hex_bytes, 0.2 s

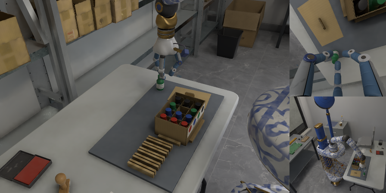R 65 479 809, 0 100 0, -98 0 -18, 28, tips 0 -22 146, 19 11 146, -20 11 147. Base. Camera 1147, -1 59 81, 100 3 0

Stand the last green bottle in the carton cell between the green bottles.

6CC84D8377F7802777CCE800800800800800800800800800800800800
